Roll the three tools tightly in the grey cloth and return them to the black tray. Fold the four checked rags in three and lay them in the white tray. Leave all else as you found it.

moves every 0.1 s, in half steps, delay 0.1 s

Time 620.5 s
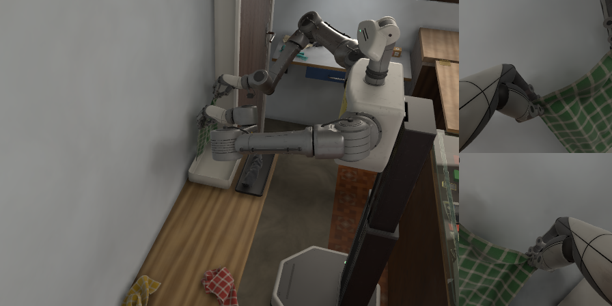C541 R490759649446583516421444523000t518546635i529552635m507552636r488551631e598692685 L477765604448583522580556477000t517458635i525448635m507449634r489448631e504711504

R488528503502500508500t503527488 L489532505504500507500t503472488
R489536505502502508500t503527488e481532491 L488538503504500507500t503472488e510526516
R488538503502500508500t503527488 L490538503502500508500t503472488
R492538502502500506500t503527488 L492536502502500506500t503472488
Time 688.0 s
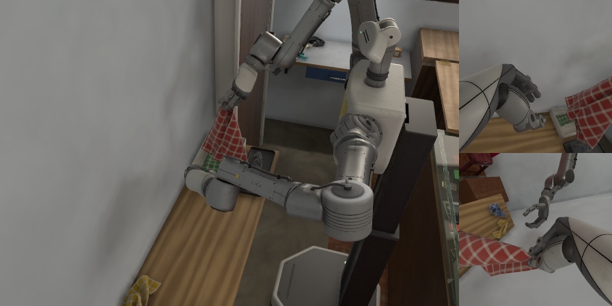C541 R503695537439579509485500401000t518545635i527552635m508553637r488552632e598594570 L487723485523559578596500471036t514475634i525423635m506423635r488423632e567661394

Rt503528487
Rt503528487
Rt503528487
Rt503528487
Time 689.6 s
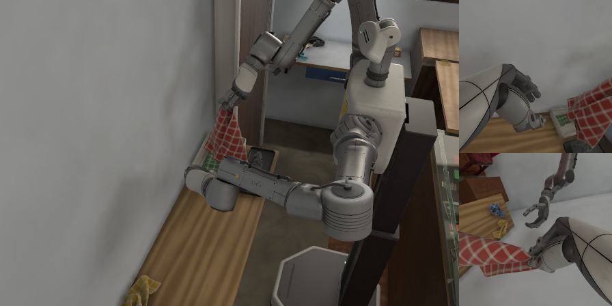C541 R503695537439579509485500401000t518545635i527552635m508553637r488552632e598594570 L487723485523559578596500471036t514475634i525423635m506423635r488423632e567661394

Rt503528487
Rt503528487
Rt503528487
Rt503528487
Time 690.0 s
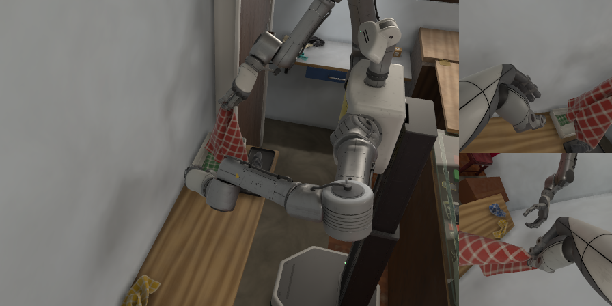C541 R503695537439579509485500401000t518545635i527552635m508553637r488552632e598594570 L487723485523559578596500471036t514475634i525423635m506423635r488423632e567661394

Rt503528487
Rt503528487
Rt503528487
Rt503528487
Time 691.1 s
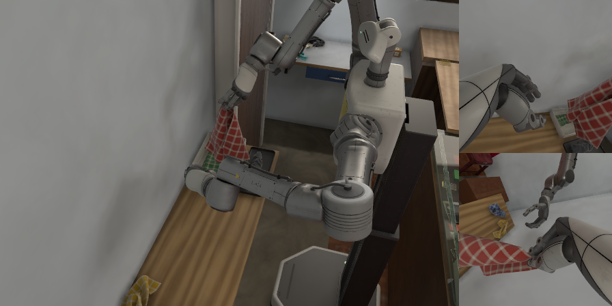C541 R503695537439579509485500401000t518545635i527552635m508553637r488552632e598594570 L487723485523559578596500471036t514475634i525423635m506423635r488423632e567661394

Rt503528487
Rt503528487 L502498501
Rt503528487 L501500502498498501500
Rt503528487 L498502501496498501500
Rt503528487 L496502501494498502500
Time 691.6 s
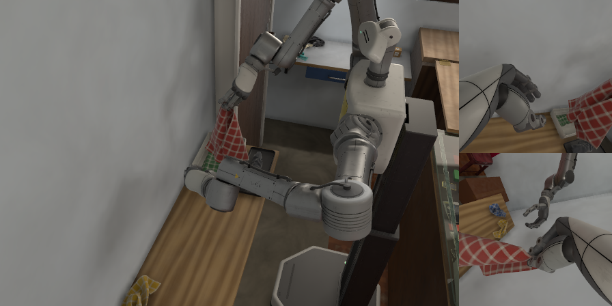C541 R503695537439579509485500401000t518545635i527552635m508553637r488552632e598594570 L487723485523559577596500472036t514475634i525423635m506423635r488423632e567661394

Rt503528487 L492504502492498502500
Rt503528487 L490506503492498500500
Rt503528487 L486508504492498500500
Rt503528487 L485508506492498502500e477496508
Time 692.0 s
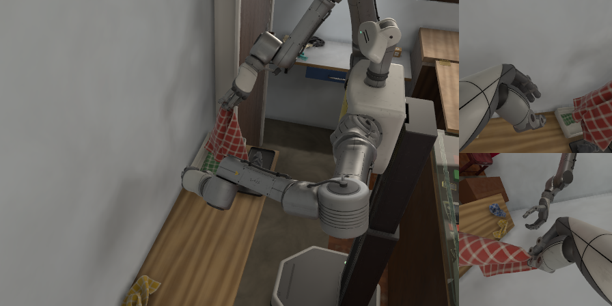C541 R503695537439579509485500401000t518545635i527552635m508553637r488552632e598594570 L484725484522563575596499473036t514475634i525423635m506423635r488423632e565660395

Rt503528487 L484510510493500504500e475500509
Rt503528487 L485512514493500504500e472502510
Rt503528487 L483510521495500503500e470504510
Rt503528487 L484512527497500503500e468508511
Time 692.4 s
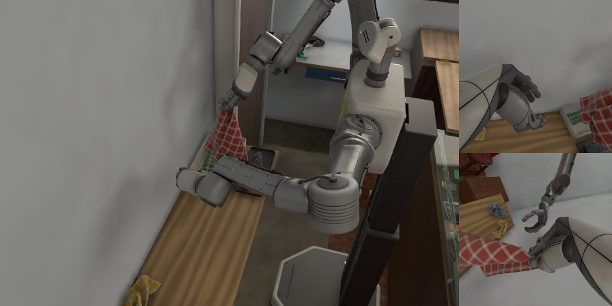C541 R503695537439579509485500401000t518545635i527552635m508553637r488552632e598594570 L480728486520567571596499473036t514475634i525423635m506423636r488423632e560659397

Rt503528487 L486512533499500504500e468514511
Rt503528487 L487512538501502504500e467520509
Rt503528487 L491512544503502503500e465526509
Rt503528487 L496512547507504502500e469530506
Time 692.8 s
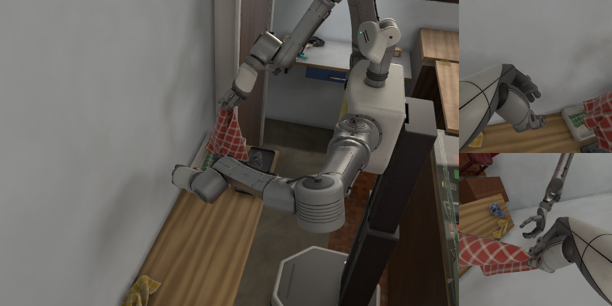C541 R503695537439579509485500401000t518545635i527552635m508553637r488552632e598594570 L476731492520569570596501472036t514475634i525423635m506423635r488423632e553662399

Rt503528487 L501510551509504504500e469540506
Rt503528487 L506508552513504503500e474546503
Rt503528487e494502502 L514506554517504502500e478552502
Rt503528487 L518504553519504501500e481558499
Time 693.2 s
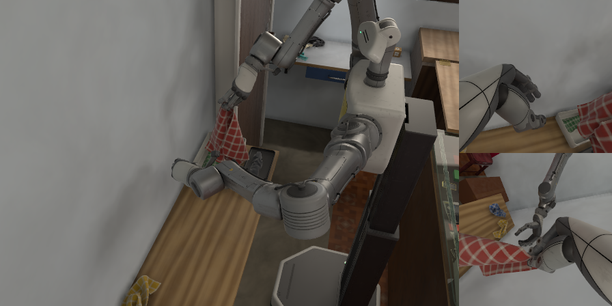C541 R503695537439579509485500401000t518545635i527552635m508553637r488552632e598594570 L475734504522563574595505468036t514475634i525423635m506423636r488423632e546673400

Rt503528487e493502498 L522498550521504501500e487562497
Rt503528487e492500494 L526494545525504500500e495566495
Rt503528487e492500494 L531492537524502498500e502566493
Rt503528487e493504498 L532490529524502498500e508570492
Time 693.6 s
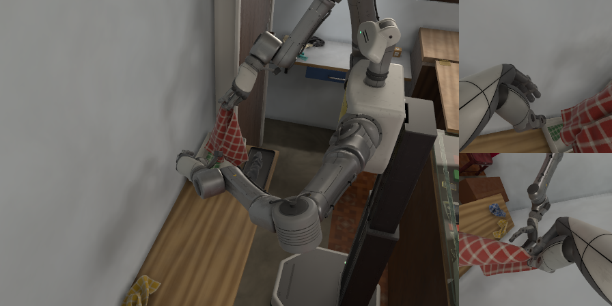C541 R503695537439579509485500401000t518545635i527552635m508554637r488552632e598594570 L479733513525552582594509466036t514475634i525423635m506423636r488423632e544683400

Rt503528487e494502502 L533486522526502497500e516568490
Rt503528487e494502500 L535484514524502498500e522566490
Rt503528487 L537482507524502498500e528562488
Rt503528487 L537480499524502498500e536558486
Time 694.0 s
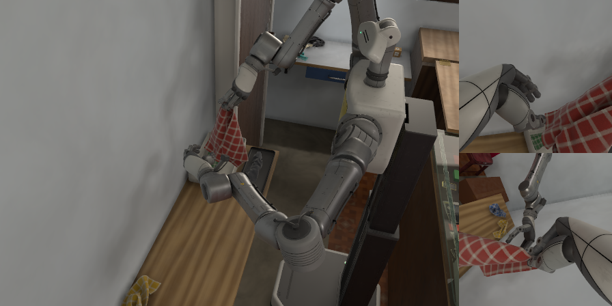C541 R503695537439579509485500401000t518545635i527552635m508554637r488552632e598594570 L485730517526537589594513467036t514475634i525423635m506423636r488423632e549697397

Rt503528487 L534482489522500498500e538552488
Rt503528487 L533484485518500499500e540544487
Rt503528487 L532484481516500498500e541540489
Rt503528487 L532484479514498498500e544534488
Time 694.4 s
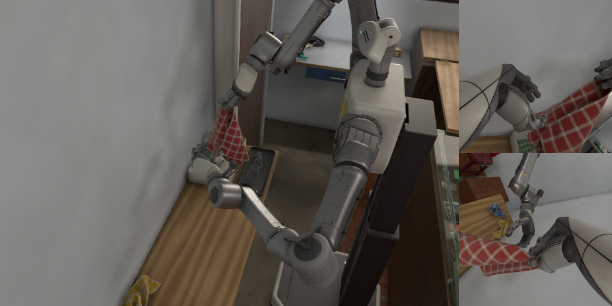C541 R503695537439579509485500401000t518545635i527552635m508554637r488552632e598594570 L492725514526522594594517470036t514475634i525423635m506423636r488423632e560710393

Rt503528487 L529488478512498499500e544528488
Rt503528487 L527490478510498499500e539524492
Rt503528487 L525490479508500500500e535520493
Rt503528487 L522492480506500500500e531516494
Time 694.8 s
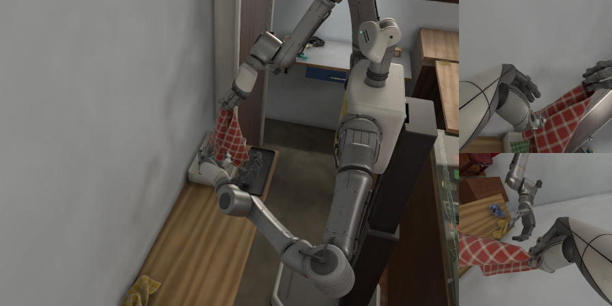C541 R503695537439579509485500401000t518545635i527552635m508554637r488552632e598594570 L497723510524515596595518473036t514475634i525423635m506423636r488423632e568715391

Rt503528487 L518494483506498498500e530512494
Rt503528487 L517496487e524508496
Rt503528487 L514496490502500501500
Rt503528487 L511496493502500501500
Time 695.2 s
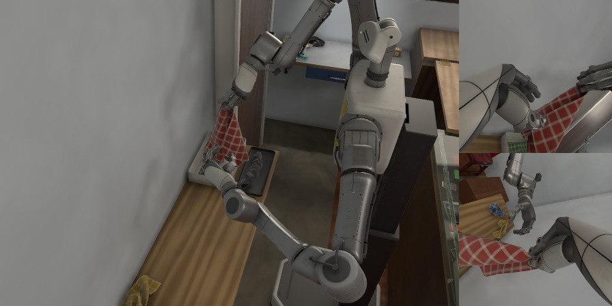C541 R503695537439579509485500401000t518545635i527552635m508553637r488552632e598594570 L501722505523511597595518475036t514475634i525423635m506423636r488423632e575718390

Rt503528487
Rt503528487 L504498501
Rt503528487
Rt503528487
Rt503528487
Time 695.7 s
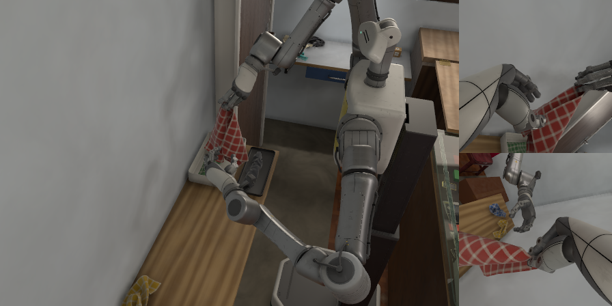C541 R503695537439579509485500401000t518545635i527552635m508553637r488552632e598595570 L502721504523510597595519475036t514475634i525423635m506423636r488423632e577718389

Rt503528487
Rt503528487
Rt503528487 L503498503
Rt503528487 L501498504
Rt503528487
Rt503528487
Rt503528487
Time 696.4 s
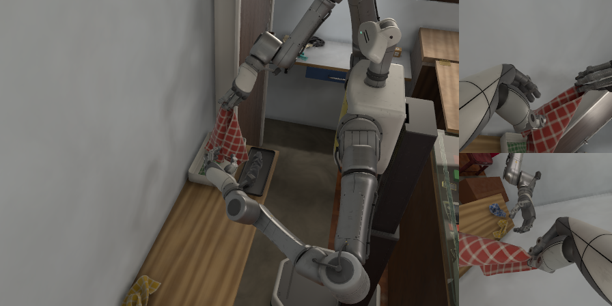C541 R503695537439579509485500401000t518545635i527552635m508553637r488552632e598594570 L501721504523510597595519475036t514475634i525423635m506423636r488423632e576718389

Rt503528487
Rt503528487 L507496511t499504500i500497500m500497500r500496499
Rt503528487 L511496524t499507500i500493500m500493500r500493499
Rt503528487 L514494536t498510500i500490500m500490500r500490500
Rt503528487 L516492543t499509500i500491500m500491500r500490500
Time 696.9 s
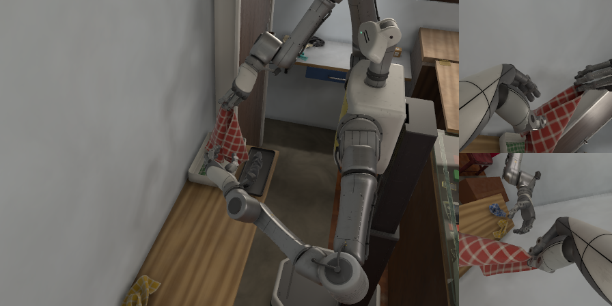C541 R503695537439579509485500401000t518545635i527552635m508553637r488552632e598594570 L502721506523510597595519475042t514479634i525420635m507420636r488419631e575720390

Rt503528487 L517492549i500494500m500494500
Rt503528487 L517492549
Rt503528487 L517494547
Rt503528487 L516494543
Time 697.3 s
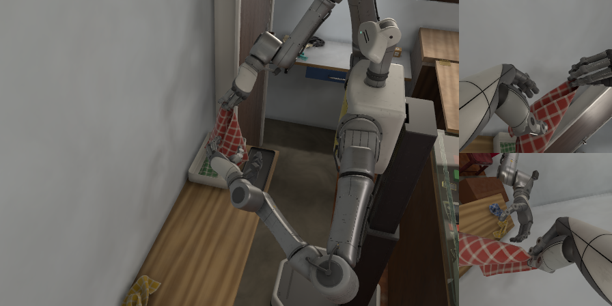C541 R503695537439579509485500401000t518545635i527552635m508553637r488552632e598594570 L505720516523510597595519475060t512487634i525411635m507411636r488410631e572728394

Rt503528487 L517494539
Rt503528487 L515496533
Rt503528487 L514498531
Rt503528487 L514498531
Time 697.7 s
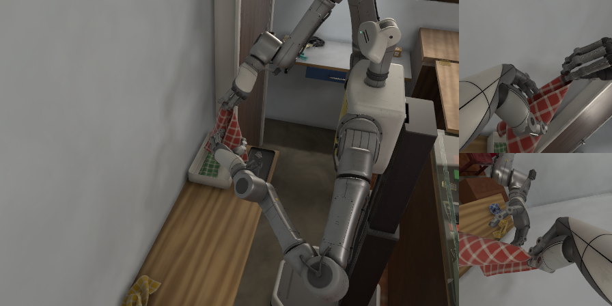C541 R503695537439579509485500401000t518545635i527552635m508554637r488552632e598595570 L508719525523510597595519475061t512487634i525411635m507410636r488409631e568736399

Rt503528487 L513498527
Rt503528487 L514498523
Rt503528487 L513498519
Rt503528487 L510498516
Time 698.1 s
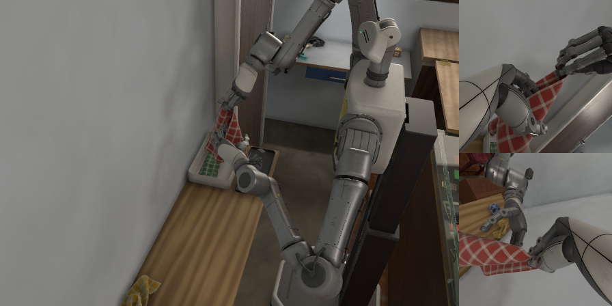C541 R503695537439579509485500401000t518545635i527552635m508554637r488552632e598595570 L510719531523510597595519475061t512487634i525411635m507410636r488409631e566742403

Rt503528487 L506498509
Rt503528487
Rt503528487
Rt503528487
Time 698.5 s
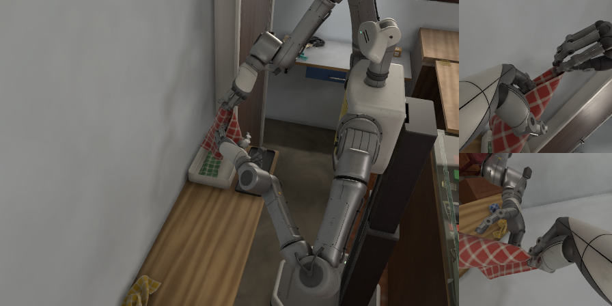C541 R503695537439579509485500401000t518545635i527552635m508554637r488552632e598595570 L511719532523510597595519475061t512487634i525411635m507410636r488409631e566743405

Rt503528487 L503498503
Rt503528487
Rt503528487
Rt503528487 L502508501
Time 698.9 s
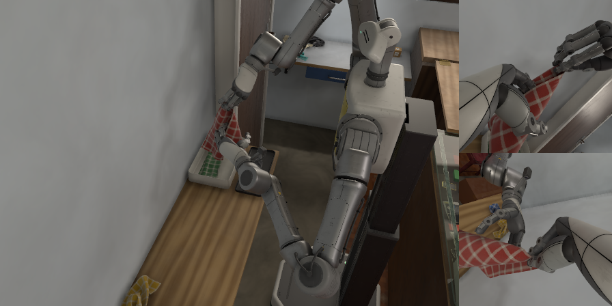C541 R503695537439579509485500401000t518545635i527552635m508554637r488552632e598595570 L511719533523510597595519475061t512487634i525411635m507410636r488409631e566744405

Rt503528487 L502520501499500498500
Rt503528487 L502530499
Rt503528487 L504536499499500496500
Rt503528487 L504538499
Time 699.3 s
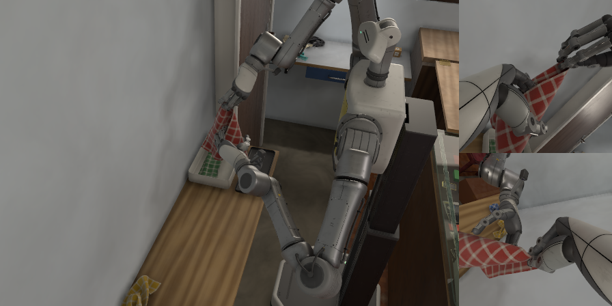C541 R503695537439579509485500401000t518545635i527552635m508554637r488552632e598595570 L511724532523510597595518475061t512487634i525411635m507410636r488409631e568745405

Rt503528487 L502536501497500497500
Rt503528487 L502534501497500497500
Rt503528487 L502530499499500496500
Rt503528487 L502528499499500496500
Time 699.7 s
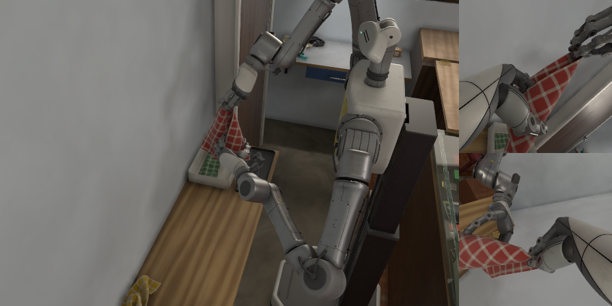C541 R503695537439579509485500401000t518545635i527552635m508554637r488552632e598595570 L511732532523511597596515475061t512487634i525411635m507410636r488409631e570747405

Rt503528487 L504528501499500496500
Rt503528487 L504526501499500496500
Rt503528487 L504524501
Rt503528487 L502518501498500499500
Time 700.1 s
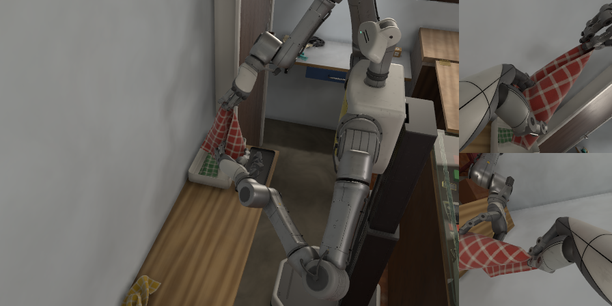C541 R503695537439579509485500401000t518545635i527552635m508554637r488552632e598595570 L511738532524510597596512475061t512487634i525411635m507410636r488409631e572748406

Rt503528487 L502512501
Rt503528487 L502506501499500498500
Rt503528487
Rt503528487 L504498501
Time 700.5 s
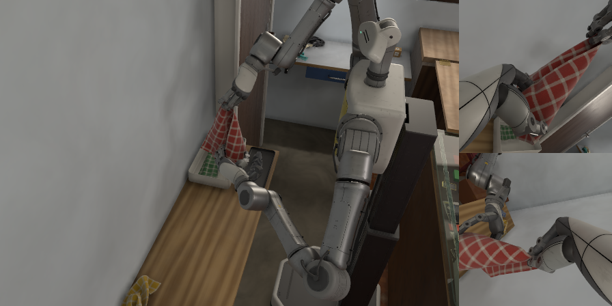C541 R503695537439579509485500401000t518545635i527552635m508554637r488552632e598595570 L511741532524510597596511475061t512487634i525411635m507410636r488409631e573749406

Rt503528487
Rt503528487
Rt503528487 L502498501
Rt503528487
Rt503528487 Lt500498500i500501500m500501500r500501500
Rt503528487 L500498500501508502500t501495500i500505500m500505500r500505500
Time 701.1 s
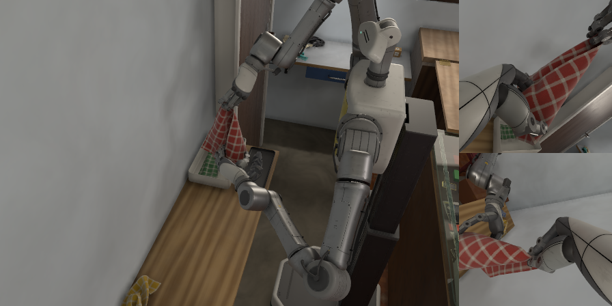C541 R503695537439579509485500401000t518545635i527552635m508554637r488552632e598595570 L511741532524510597596510475061t512487634i525411635m507410636r488409631e573749406

Rt503528487 L499500496501518502500
Rt503528487 L494500493501526502500t500498500i500501500m500501500r500505500
Rt503528487 L491500490501532504500t501489498i500505499m500503499r500506500e417404483
Rt503528487 L491500490501534504500t501481497i499510499m500505499
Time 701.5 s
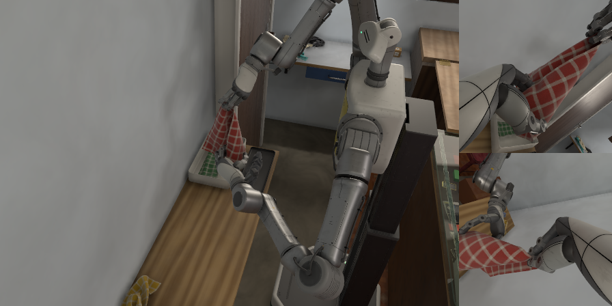C541 R503695537439579509485500401000t518545635i527552635m508554637r488552632e598595570 L511742531535510593593512464052t513483634i525415635m507414636r488415631e564738402

Rt503528487 L494500491501534502500t501481497i499511499m500507499r500504500
Rt503528487 L492498492501534502500t500491499m500505500r500505500
Rt503528487 L492496494501534502500t499499500i500503500m500505500r500507500
Rt503528487 L495498495499534502500t499503501i501501500r500507500
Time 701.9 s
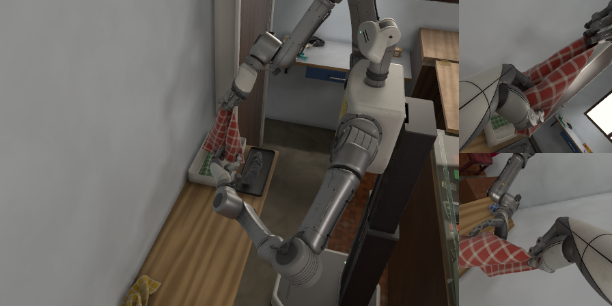C541 R503695537439579509485500401000t518545635i527552635m508554637r488552632e598594569 L509742528557510582581514442025t516464632i524426634m506421635r488421631e547721403

Rt503528487 L495500495499534502500t499504501m500503500r500505500
Rt503528487 L493500498501528502500t499504501r500503500
Rt503528487 L496498501501522502500t499503501i500499501r500502500
Rt503528487 L501498502501514502500t499503501
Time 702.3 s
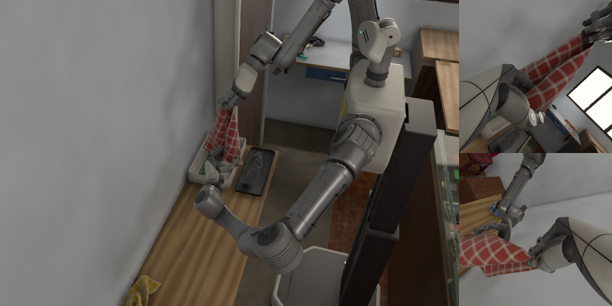C541 R503695537439579509485500401000t518545635i527552635m508554637r488552632e598594569 L508742526574510567565515426026t516468633i525427634m506425635r488428631e536715409

Rt503528487
Rt503528487 Lr500501500
Rt503528487
Rt503528487
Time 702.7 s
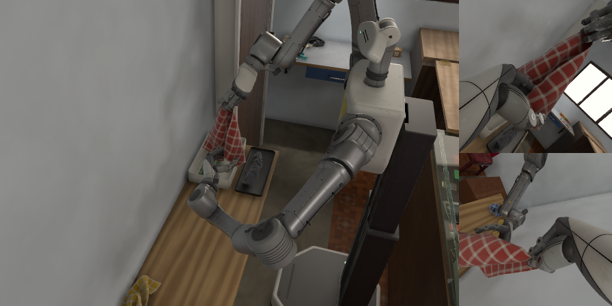C541 R503695537439579509485500401000t518545635i527552635m508554637r488552632e599594569 L508742526578510562560516422030t515471634i525425635m506425635r489430631e533715411

Rt503528487
Rt503528487 Lt499503500i500499500m500499501r500494500
Rt503528487 Lt499506500i500496500m500496501r500490500
Rt503528487 Lt498509500i500492500m500493500r500489500
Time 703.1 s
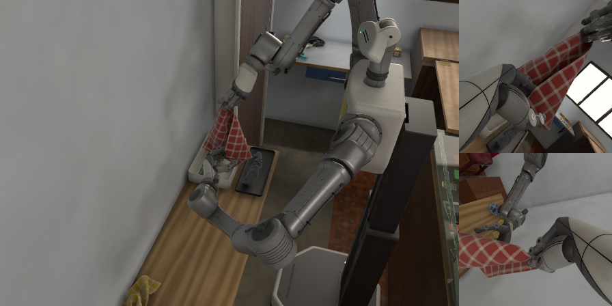C541 R503695537439579509485500401000t518545635i527552635m508554637r488552632e598594569 L507742526578510562560516422030t515472634i525425635m506425635r488429631e533715412

Rt503528487 Lt499508500i500492500m500493500r500491500
Rt503528487 Lm500495500
Rt503528487
Rt503528487
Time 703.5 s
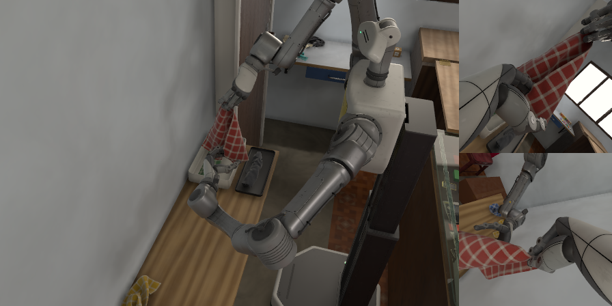C541 R503695537439579509485500401000t518545635i527552635m508554637r488552632e598594569 L508742526578510562560516422048t513481634i525417635m507417635r488416631e533715411

Rt503528487
Rt503528487
Rt503528487
Rt503528487
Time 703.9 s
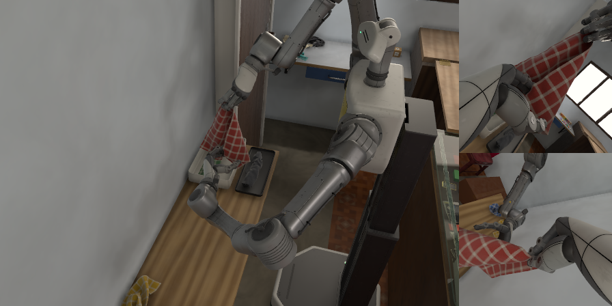C541 R503695537439579509485500401000t518545635i527552635m508554637r488552632e598594569 L507742526578510562560516422049t513482634i525416635m507416635r488416631e533715411

Rt503528487
Rt503528487
Rt503528487
Rt503528487
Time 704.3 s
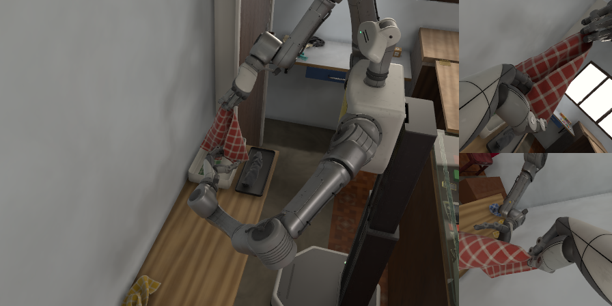C541 R503695537439579509485500401000t518545635i527552635m508554637r488552632e598594569 L508742526578510562560516422049t513482634i525416635m507416635r488416631e533715411

Rt503528487
Rt503528487
Rt503528487
Rt503528487
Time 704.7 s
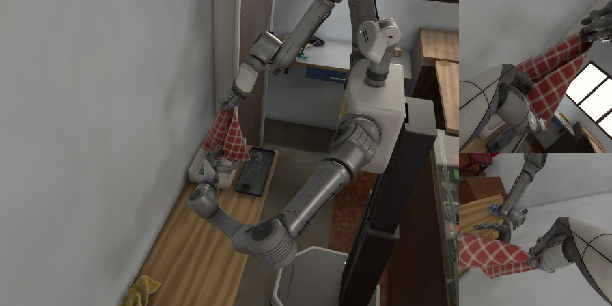C541 R503695537439579509485500401000t518545635i527552635m508554637r488552632e598594569 L507742526578510562560516422049t513482634i525416635m507416635r488416631e533715411

Rt503528487
Rt503528487
Rt503528487
Rt503528487
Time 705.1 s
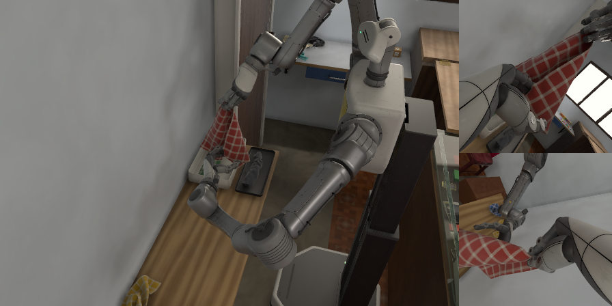C541 R503695537439579509485500401000t518545635i527552635m508554637r488552632e598594569 L507742526578510562560516422049t513482634i525416635m507416635r488416631e533715411

Rt503528487
Rt503528487
Rt503528487
Rt503528487
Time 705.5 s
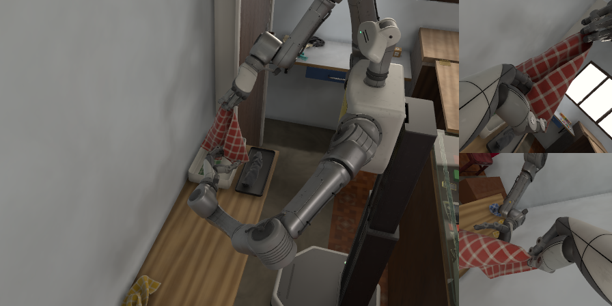C541 R503695537439579509485500401000t518545635i527552635m508554637r488552632e598594569 L507742526578510562560516422049t513482634i525416635m507416635r488416631e533715411

Rt503528487
Rt503528487
Rt503528487
Rt503528487
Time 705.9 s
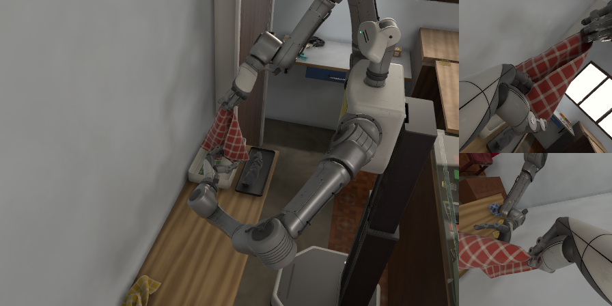C541 R503695537439579509485500401000t518545635i527552635m508554637r488552632e598594569 L507742526578510562560516422049t513482634i525416635m507416635r488416631e533715411

Rt503528487
Rt503528487
Rt503528487
Rt503528487
Rt503528487
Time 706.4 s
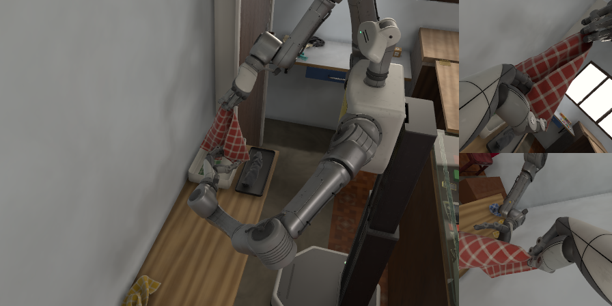C541 R503695537439579509485500401000t518545635i527552635m508554637r488552632e598594569 L507742526578510562560516422049t513482634i525416635m507416635r488416631e533715411

Rt503528487
Rt503528487
Rt503528487
Rt503528487
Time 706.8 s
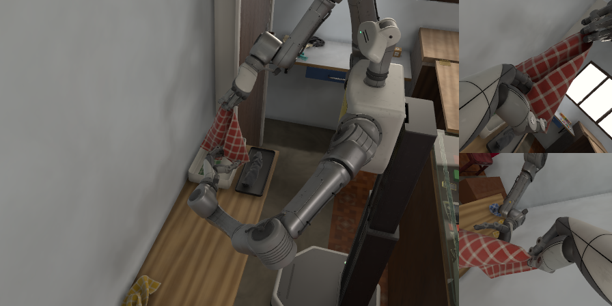C541 R503695537439579509485500401000t518545635i527552635m508554637r488552632e598594569 L507742526578510562560516422049t513482634i525416635m507416635r488416631e533715411

Rt503528487
Rt503528487 L502498501500504500500
Rt503528487 L502498499498512501500
Rt503528487 L498498499498518501500
Rt503528487 L495496497500524500500
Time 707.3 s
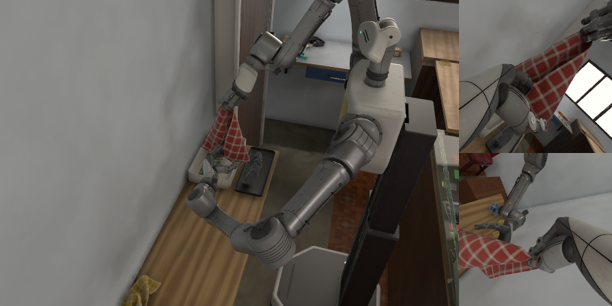C541 R503695537439579509485500401000t518545635i527552635m508554637r488552632e598594569 L508742525580511559557516419049t513482634i525416635m507416635r488416631e532714413

Rt503528487 L495496497500528500500
Rt503528487 L495498497500530500500
Rt503528487 L495498497500532500500
Rt503528487 L495496497498532501500
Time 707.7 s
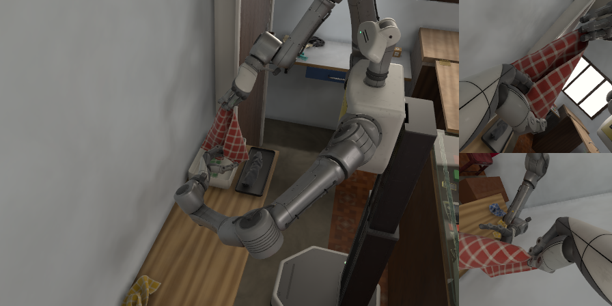C541 R503695537439579509485500401000t518545635i527552635m508554637r488552632e599594569 L506742524590510542540516410049t513482634i525416635m507416635r488416631e525714420

Rt503528487 L493496498498532501500
Rt503528487 L493496496501532502500
Rt503528487 L493496496501528502500
Rt503528487 L495498497500522500500
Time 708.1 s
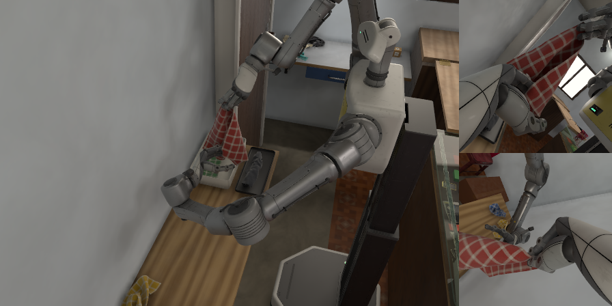C541 R503695537439579509485500401000t518545635i527552635m508554637r488552632e599594569 L504742521598510519518516403049t513482634i525416635m507416635r488416631e517714431

Rt503528487 L500498500500516500500
Rt503528487 L502498501
Rt503528487
Rt503528487
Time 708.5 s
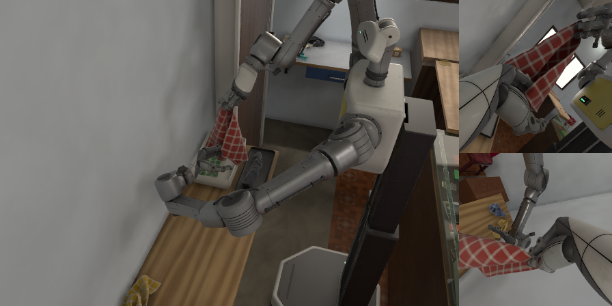C541 R503695537439579509485500401000t518545635i527552635m508554637r488552632e599594569 L503742520599510508506516401049t513482634i525416635m507416635r488416631e514715437

Rt503528487
Rt503528487
Rt503528487
Rt503528487
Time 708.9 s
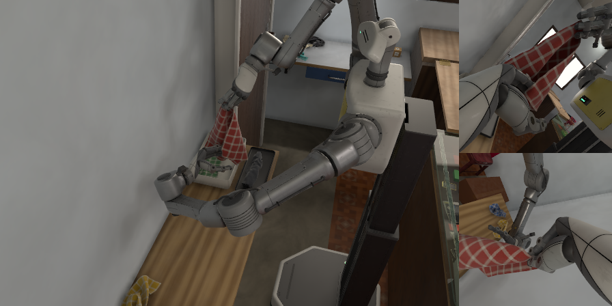C541 R503695537439579509485500401000t518545635i527552635m508554637r488552632e599594569 L503742520599510508506516401049t513482634i525416635m507416635r488416631e513715437

Rt503528487
Rt503528487
Rt503528487 L502496501t501496500i500503500m500503500r500503500
Rt503528487 L501494504t501494500i500505500m500505500r500505500
Rt503528487 L500494506i500505500m500505500r500505500
Rt503528487 L500494508t501496500i500505500m500505500r500505500
Rt503528487 L500492508t501497500i500505500m500505500r500505500
